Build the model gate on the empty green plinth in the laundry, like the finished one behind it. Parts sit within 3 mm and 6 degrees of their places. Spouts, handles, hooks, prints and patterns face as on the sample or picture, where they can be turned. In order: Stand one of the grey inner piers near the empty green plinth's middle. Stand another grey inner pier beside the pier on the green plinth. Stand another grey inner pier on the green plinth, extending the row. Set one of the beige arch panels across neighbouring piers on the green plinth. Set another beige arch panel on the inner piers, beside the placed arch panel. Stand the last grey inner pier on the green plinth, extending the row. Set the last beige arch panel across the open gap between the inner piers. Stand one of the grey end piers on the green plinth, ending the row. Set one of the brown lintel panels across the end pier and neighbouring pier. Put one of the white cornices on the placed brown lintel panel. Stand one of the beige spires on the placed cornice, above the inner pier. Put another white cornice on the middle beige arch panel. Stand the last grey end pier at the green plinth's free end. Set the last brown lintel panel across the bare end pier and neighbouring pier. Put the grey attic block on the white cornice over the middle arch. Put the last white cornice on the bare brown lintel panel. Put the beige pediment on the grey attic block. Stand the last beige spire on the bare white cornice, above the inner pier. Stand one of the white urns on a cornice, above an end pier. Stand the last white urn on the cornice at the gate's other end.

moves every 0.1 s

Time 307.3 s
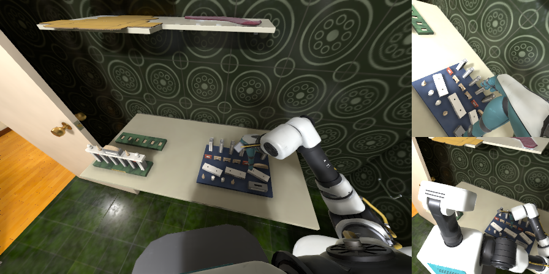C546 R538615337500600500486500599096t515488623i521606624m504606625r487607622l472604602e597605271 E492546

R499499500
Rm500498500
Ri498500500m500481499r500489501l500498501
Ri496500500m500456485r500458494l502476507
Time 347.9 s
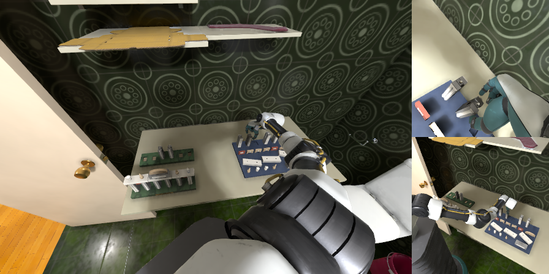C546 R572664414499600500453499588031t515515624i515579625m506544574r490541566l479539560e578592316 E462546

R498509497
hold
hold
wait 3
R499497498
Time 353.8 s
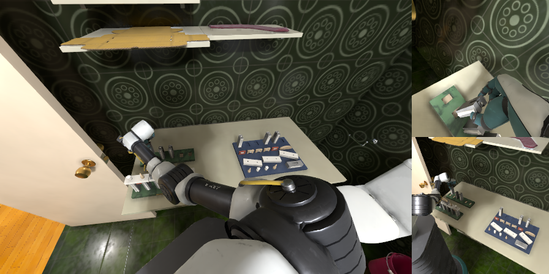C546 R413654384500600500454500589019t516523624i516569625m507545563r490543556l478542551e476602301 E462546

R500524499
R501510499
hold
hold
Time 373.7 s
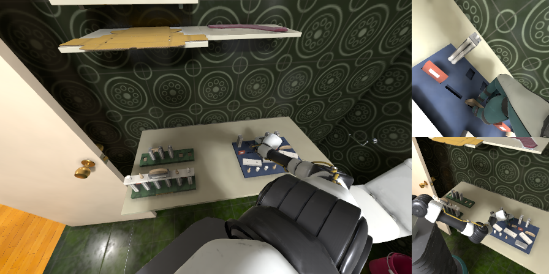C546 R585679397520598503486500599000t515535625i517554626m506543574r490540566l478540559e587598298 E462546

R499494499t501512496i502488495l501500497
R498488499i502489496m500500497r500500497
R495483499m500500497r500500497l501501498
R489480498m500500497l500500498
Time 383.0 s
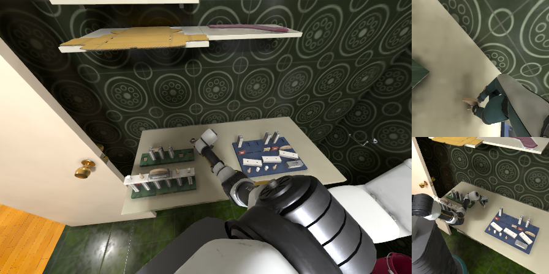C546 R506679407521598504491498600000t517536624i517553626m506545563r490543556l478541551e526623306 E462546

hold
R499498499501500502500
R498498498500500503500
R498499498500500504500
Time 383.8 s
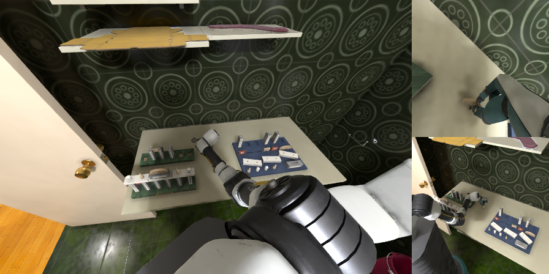C546 R505679407512599503491498600000t517536624i517553626m506545563r490543556l478541551e529623306 E462546

R497500498499500507500
R497501498499500506500
R497501499499500505500
R497502499
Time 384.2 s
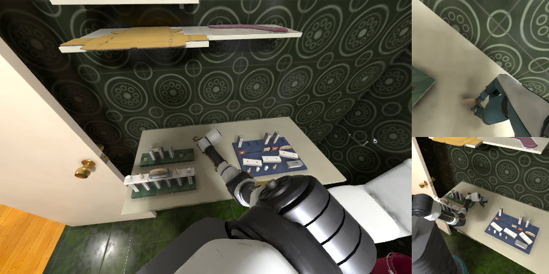C546 R503680407501600502491498600000t516537624i517554626m506545563r490543556l478541551e530623306 E462546

R497502498500500502500
hold
R499501498
hold
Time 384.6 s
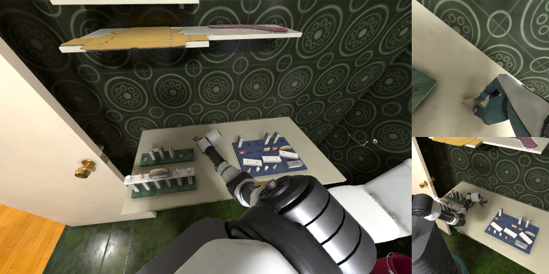C546 R502680407500600502491498600000t516537624i517554626m506545563r490543556l478541551e530623306 E462546

hold
R499501498
R498501498
R496502498
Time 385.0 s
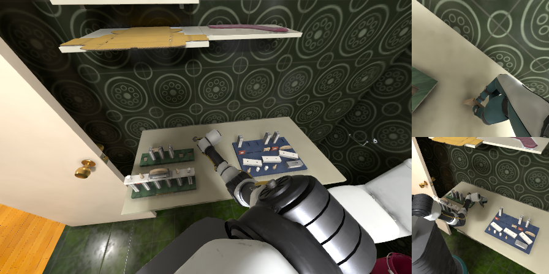C546 R502680407500600502491498600000t516537624i517554626m506545563r490543556l478541551e530623306 E462546

R496502498
R496502498
R496501498
R497501498
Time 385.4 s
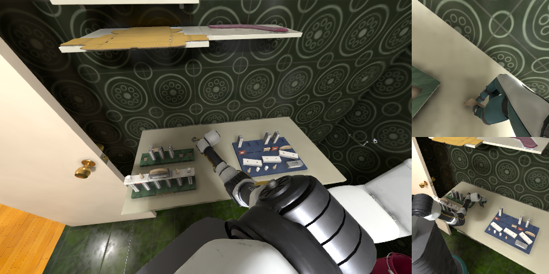C546 R500681406500600502491498600000t516537624i517554626m506545563r490543556l478541551e529623306 E462546

R497501498
hold
hold
hold
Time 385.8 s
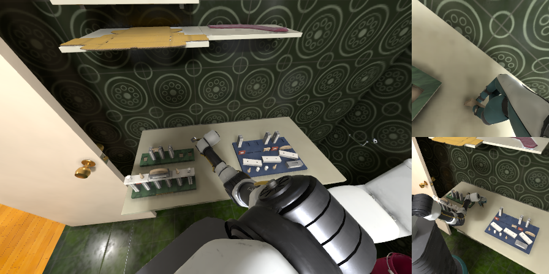C546 R500681406500600502491498600000t516537624i517554626m506545563r490543556l478541551e528623306 E462546

R500495499
R498489498
R491479497t500510497i501489496
R482471494
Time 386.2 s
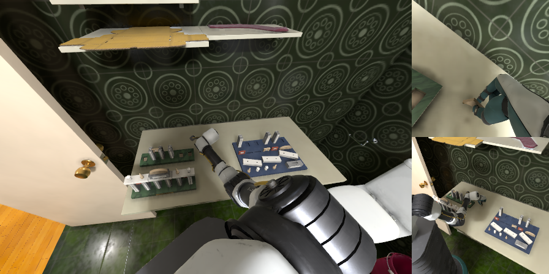C546 R497676405500600502491498600000t516536624i516554626m506545563r490543556l478541551e528623305 E462546

R470465490
R460466487500499500500
R454468486
R452471486500499500500
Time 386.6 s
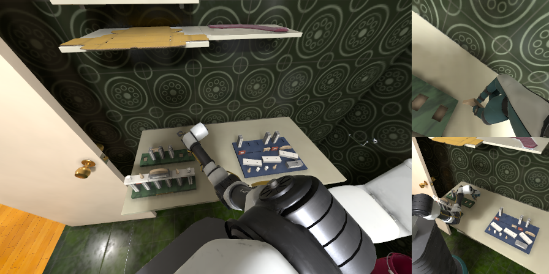C546 R481663401499600502490498600000t516536624i516554626m506545563r490543556l478541551e519624303 E462546

R451473485501499500500
R451475485501498500500
R450475484
R450476484500499500500
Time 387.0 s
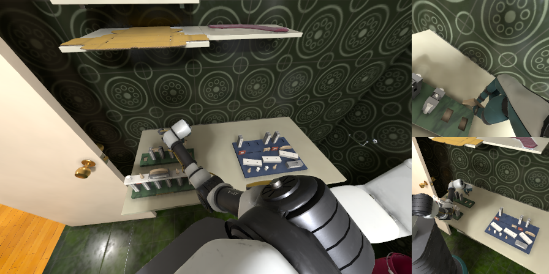C546 R460653395499600503489497599000t516536624i516554626m506545563r490543556l478541551e503621300 E462546

R450479484500499500500
R450482484
R453489485500498500500
R457495486
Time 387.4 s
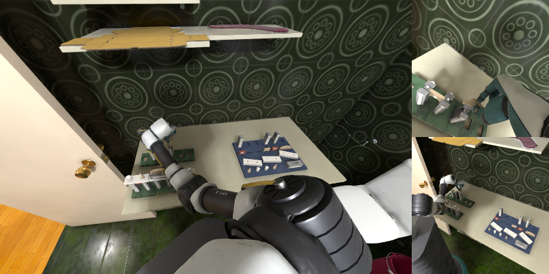C546 R440647389500600503486497599000t516536624i516554626m506545563r490543556l478541551e488615298 E462546

R473504490
R487509495501500501500
R497508498
hold
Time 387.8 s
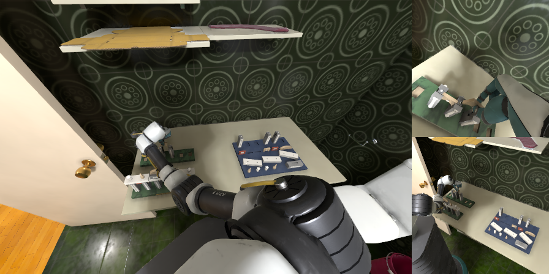C546 R435650388499600504486496599000t516536624i516554626m506545563r490543556l478541551e484613296 E462546

hold
hold
R499499498501500497500
R499499498501501494500
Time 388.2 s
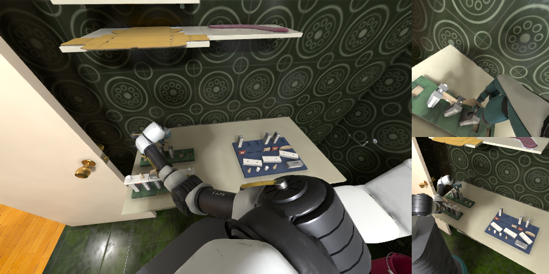C546 R435651388502600504486496599000t516536624i516554626m506545563r490543556l478541551e484612296 E462546

R498499498502501492500
R498498499503501491500
R499499499503502491500
R499499499502502490500
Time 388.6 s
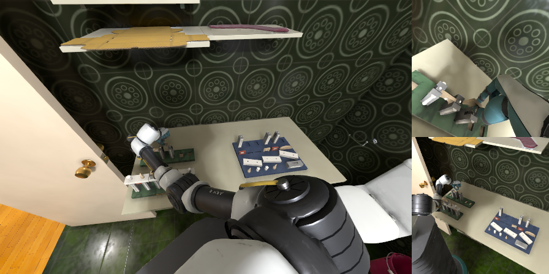C546 R435651388514599507488494599000t516536624i516554626m506545563r490543556l478541551e481610297 E462546

R498499498502502490500
R498499498503501490500
R499500498503501492500
R499499498502501494500
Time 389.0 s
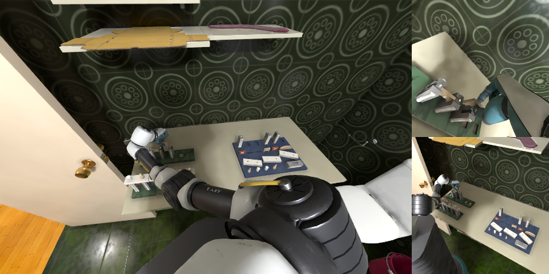C546 R435651388527596510489493599000t516536624i516554626m506545563r490543556l478541551e477606298 E462546

R499498499501501496500
R500498499
R501499498500500500500
hold
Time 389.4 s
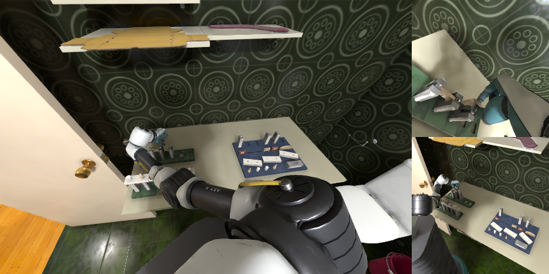C546 R435651388530595510489493599000t516536624i516554626m506545563r490543556l478541551e477605298 E462546

hold
R499501499
R499503499
R499503499
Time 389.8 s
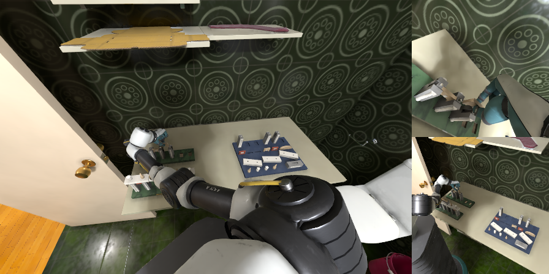C546 R435652388530595510489493599000t516536624i516554626m506545563r490543556l478541551e476604299 E462546

R499503499
R500503498
R500503498
hold
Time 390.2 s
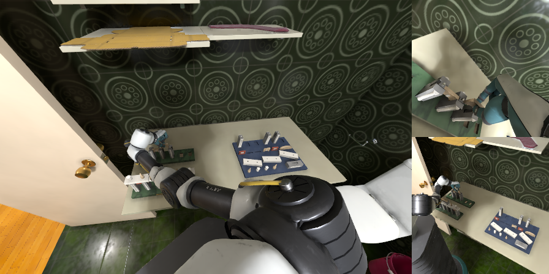C546 R434655388530595510489493599000t516536624i516554626m506545563r490543556l478541551e477604299 E462546

R500499499
hold
hold
R500501499
R500505498
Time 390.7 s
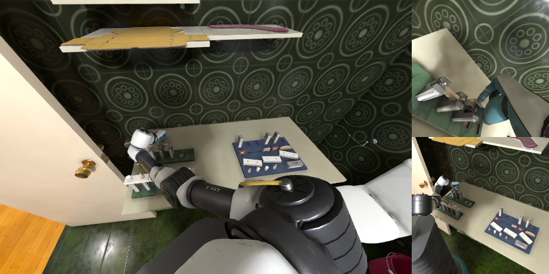C546 R434655388529595510489493599000t516536624i516554626m506545563r490543556l478541551e477604299 E462546

R500509498
R500510498
R500510499
R500509499
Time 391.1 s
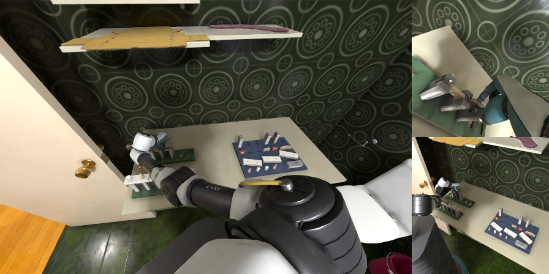C546 R434660388530595510489493599000t516536624i516554626m506545563r490543556l478541551e477604300 E462546

R500508499
R500506499
R500503499
Rt499511496i502489496
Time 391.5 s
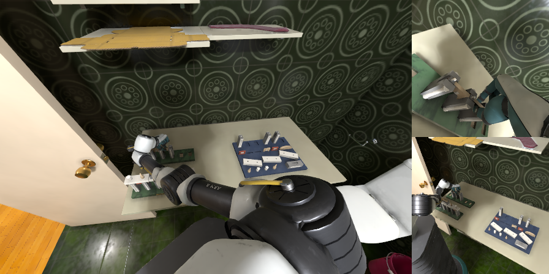C546 R434663388530595510489493599000t516536624i516554626m506545563r490543556l478541551e477603301 E462546

hold
hold
hold
R500499498t500505498i501494498
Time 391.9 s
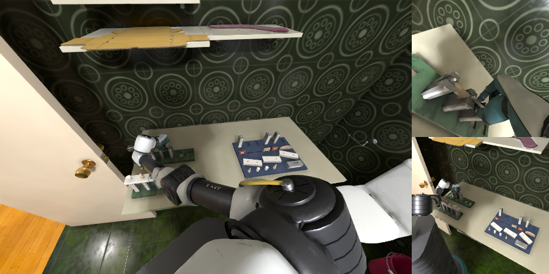C546 R434663388529595510489493599000t515536624i516554626m506545563r490543556l478541551e477603301 E462546

Rt501500500i499500500
R500498498t500498500i500502500
R500495498t500496500i500504500
R500489498t500494500i499508499m500500502r500499502l500499502
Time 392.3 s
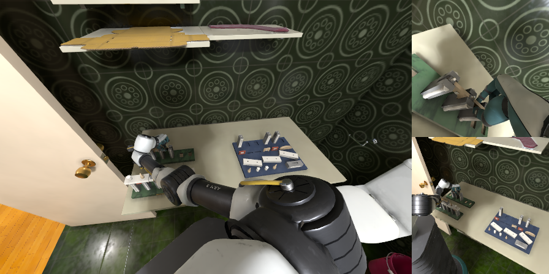C546 R434662388529595510489493599003t515533624i516557626m506545563r490543556l478541551e477604301 E462546

R502482499t500498500i499505499m500499505l501498503
R510477500500499500500t500488501i499514500m500499504r500498506l501498505
R521476503t500483500i499518500m500498505r500499504
R536481506499498500500t500486500m500498504
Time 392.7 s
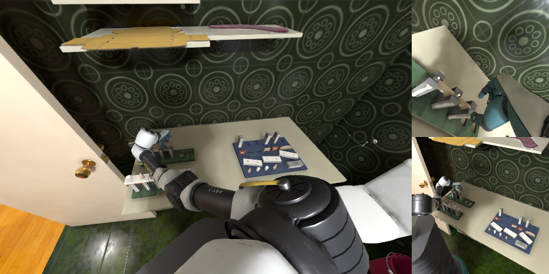C546 R439655388529595510488493599020t515522624i515571625m506543568r490541561l479539556e480608298 E462546

R547488508499497501500i500508500m500500505r500500502l500500502
R553494509499496501500m500501504
R553497509499496500500r500500502l500500502
R553499510499496500500r500500502
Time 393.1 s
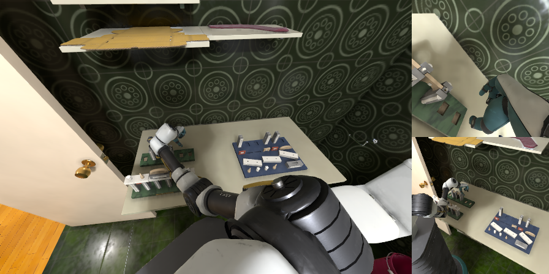C546 R459652392527596510483494598031t515515624i515579625m506543574r490541563l478539558e493618297 E462546

R553500509499496500500r500500502l501500502
R553501509499496501500r500500502
R553502509499496501500l500500501
R554502510499496501500r500499501
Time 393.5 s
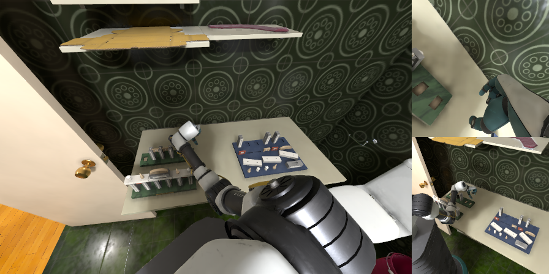C546 R484654397525596510477496597031t515515624i515579625m506543574r490541566l479539560e511624299 E462546

R553502510499497500500
R551502509500497500500
R547502508500497501500
R537500506499497501500
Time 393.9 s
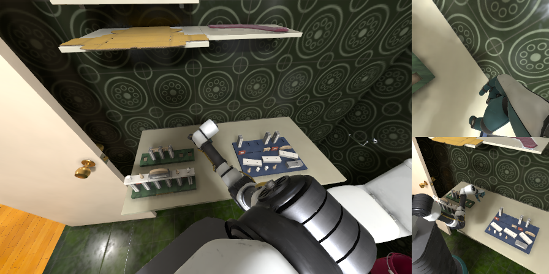C546 R505656401524596511472496596031t515515624i515579625m506543574r490540566l478539560e532625302 E462546

R523499504
R510499501
hold
hold
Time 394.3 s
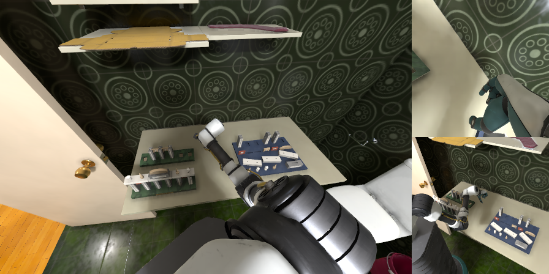C546 R509656402524597510471497596031t515515624i515579625m506543574r490540566l478539560e539624303 E462546

hold
R500498499
hold
B499498500
B496493500
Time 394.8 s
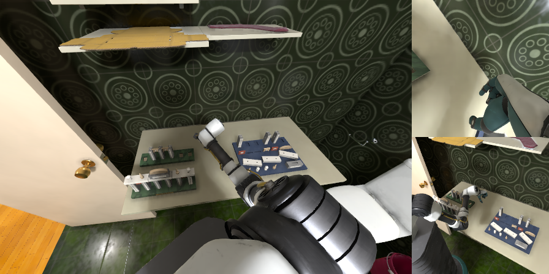C546 R509656402524597510471497596031t515515624i515579625m506543574r490540566l478539560e539624303 E462546

B491486500
B486479500
B483473500
B480468501
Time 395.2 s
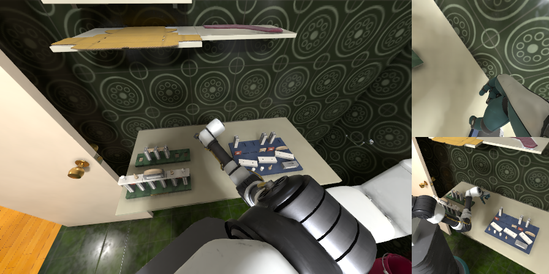C546 R510656402524597510471497596031t515515624i515579625m506543574r490540566l478539560e541623303 E462546

B479466501
B479466500
B480468500
B482471500
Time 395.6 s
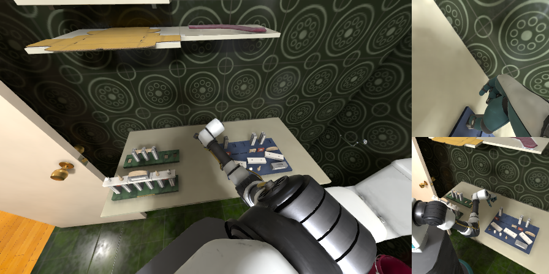C546 R509656402524597510471497596031t515515624i515579625m506543574r490540566l478539560e538624303 E462546

B485476500
B488482500
B493490500
hold
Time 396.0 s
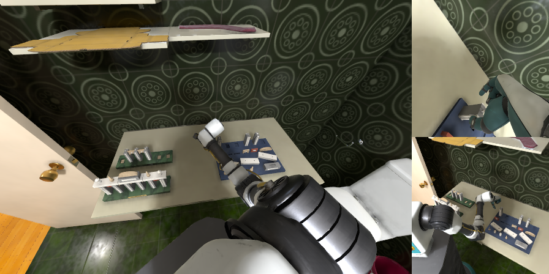C546 R508656402523597510471497596031t515515624i515579625m506543574r490540566l478539560e537624303 E462546

hold
hold
hold
hold
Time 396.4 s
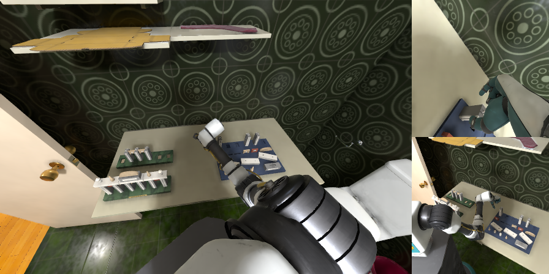C546 R509656402524597510471497596031t515515624i515579625m506543574r490540566l478539560e540624303 E462546

hold
hold
hold
hold
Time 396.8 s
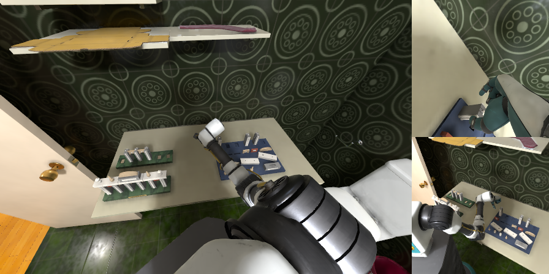C546 R509656402524597510471497596031t515515624i515579625m506543574r490540566l478539560e539624303 E462546

hold
R508498501
R518498503500499500500
R534497506500497501500
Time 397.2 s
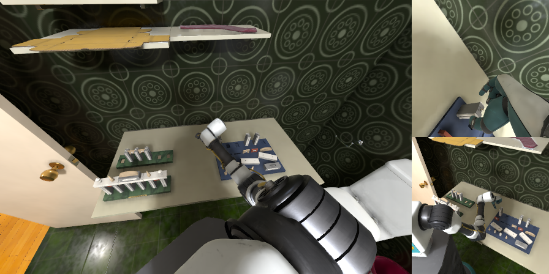C546 R513656403524597510471497596031t515515624i515579625m506543574r490540566l478539560e543623304 E462546

R546497508499496501500
R554496509499496501500
R555497510499496501500
R555497510499496501500
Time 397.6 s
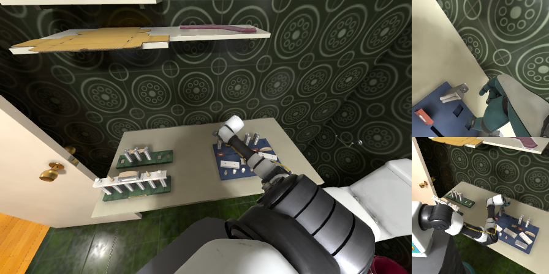C546 R533655407522597510465498594031t515515624i515579625m506543574r490540566l478539560e564613306 E462546

R555496510499496500500
R555496510499496500500
R555498510499496501500
R556499510499496501500
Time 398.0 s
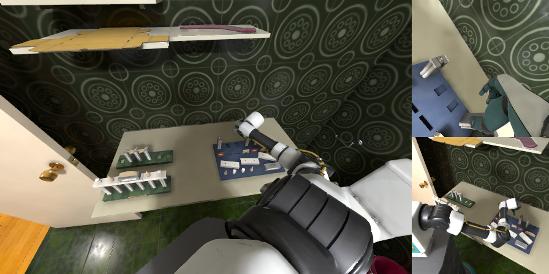C546 R556655411520597510460499592031t515515624i515579625m506543574r490540566l478539560e581597309 E462546

R555500510499496501500
R554502510500496501500
R549505509500497500500
R535507506499498500500
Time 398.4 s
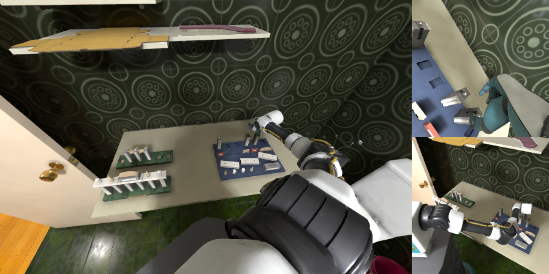C546 R579656416519598510455499589031t515515624i515579625m506543574r490540566l478539560e584588312 E462546

R519509502499498500500
R507506500
hold
hold
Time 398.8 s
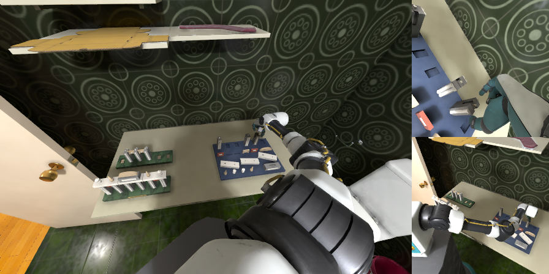C546 R585660417518598510453500588031t515515624i515579625m506543574r490540566l478539560e581590314 E462546

hold
hold
hold
R498497498
hold
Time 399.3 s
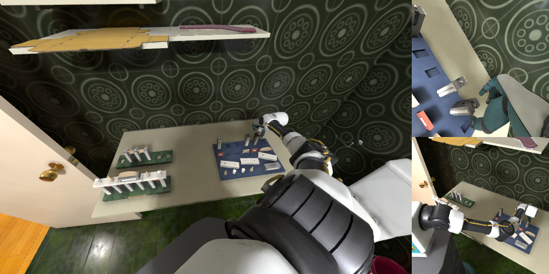C546 R584660417518598510453500588031t515515624i515579625m506543574r490540566l478539560e581590314 E462546

R498497498
hold
hold
R499504497500502500500
R499511497500503500500t500505500i500495500
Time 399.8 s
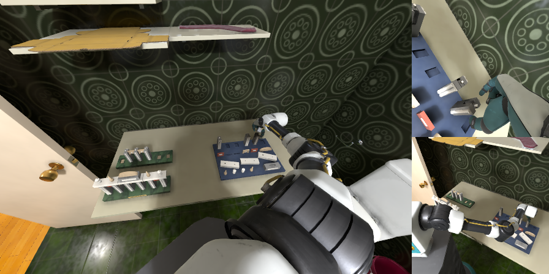C546 R584661417518598509455500589031t515515624i515579625m506543574r490540566l478539560e580591314 E462546

R499514497500504500500
R498512498500503500500t500505500i500495500
R498506498500502500500t500504500i500495500
Rt500503500i500495500
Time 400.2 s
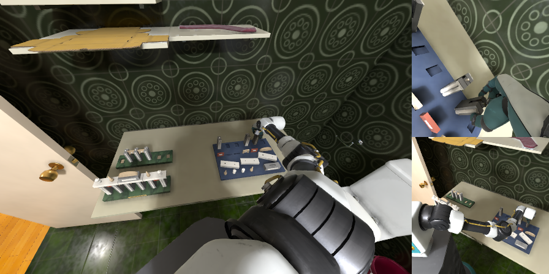C546 R584666417518598508458500591022t515521624i515572625m506543574r490540566l478539560e577595315 E462546

R499498498t500503500i500495500
Rt500501500i500499500
Rt501507499i501493499m500500499r500500499l501501499
Rt501511498i501488497m500500497r500500497l501500497
Rt501512498i501488497l501500497
R499497498t501513498i501486497m500500497r500500497
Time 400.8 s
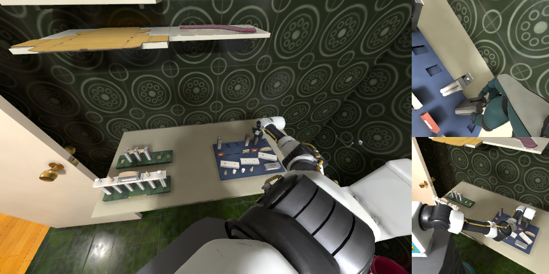C546 R584666417518598508458500591019t515522624i515570625m506543572r490540564l479539557e577595315 E462546

R499493498t501514497i502487497m500500497r500500497l501500497
R499487498m500500497r500500497
R499479499t501514497i502486497m500500497r500500497l500500498
R498472499t501514497m500500497r500501497l500500498
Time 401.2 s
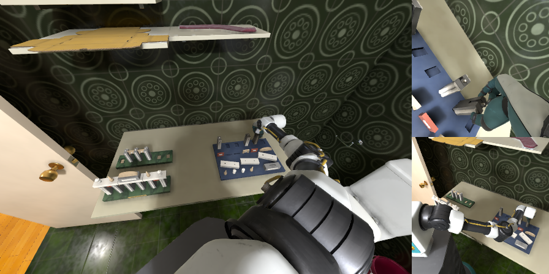C546 R584662417519598508458500591019t515523624i515570625m506543568r490540560l479539554e579592314 E462546

R496460500t501516496i502484496m500500497l500501498
R491450501t501518496i502482495m500500497r500501498l500501498
R482447504t502520495i503480494m500501498
R472452506t501521494i503479493m500501498r499501498l500501499
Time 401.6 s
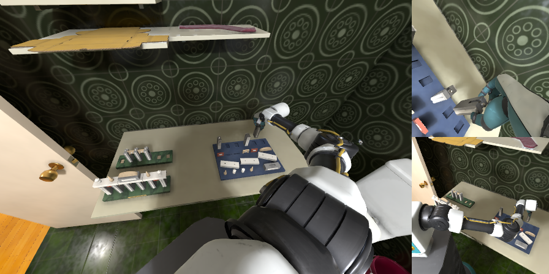C546 R581645418519598509458500591018t515523624i515569625m506544564r490541558l479540552e588578314 E462546

R464466510500500500500m500501499
R458479513i503479494m500501499r500501499l500501499
R450491513
R445497511r500502499
